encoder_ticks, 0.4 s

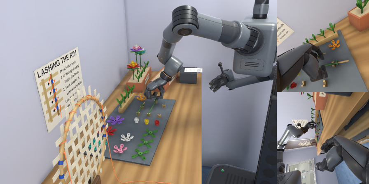R joints -43 15 -10 111 -75 83 -160, 217 -57 941, -34 83 44, 64 55 -53, 50, tips 17 13 124, 27 79 125, 6 80 125, -16 80 121. L joints 105 71 -126 119 -128 59 -64, 489 248 904, 0 0 -100, -85 -52 0, 9, tips 17 -28 108, 26 -64 109, 6 -44 75, -13 -40 67. Torso joints 683. Base. Camera -25 1328 1491, 45 -79 -41, -88 -47 -5
1555,2222,1933,3309,1191,2987,225,50,17,13,124,27,79,125,6,80,125,-16,80,121,3247,2859,614,3404,590,2716,1323,9,17,-28,108,26,-64,109,6,-44,75,-13,-40,67,683,0,0,2048

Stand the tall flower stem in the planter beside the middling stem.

1555,2222,1933,3309,1191,2988,224,50,17,13,124,27,79,125,6,81,125,-16,80,121,3209,2823,619,3379,570,2712,1347,9,17,-28,108,25,-64,109,6,-44,75,-13,-40,67,683,0,0,2048
